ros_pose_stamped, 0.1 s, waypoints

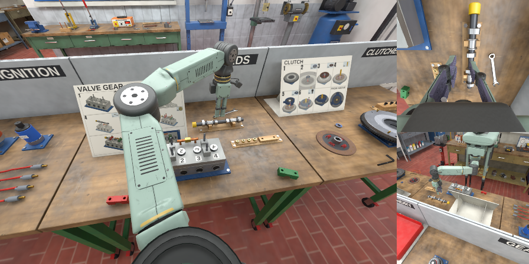R 786 -206 126, -1 0 -100, 100 -1 -1, 28. Base. Head -10 44. Camera 237 -14 545, 71 -12 -69, -17 -98 0
pose: {position: {x: 0.7861, y: -0.2062, z: 0.1264}, orientation: {x: -0.712, y: -0.702, z: 0.005, w: 0.005}}
gripper: {position: 0.0281}
base: {forward: 0.0000, left: 0.0000, turn_left: 0.000}
head: {pan: -0.174, tilt: 0.768}

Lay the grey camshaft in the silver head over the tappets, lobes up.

pose: {position: {x: 0.7978, y: -0.2235, z: 0.1175}, orientation: {x: -0.708, y: -0.706, z: 0.000, w: 0.001}}
base: {forward: 0.0004, left: 0.0001, turn_left: 0.000}
head: {pan: -0.172, tilt: 0.767}
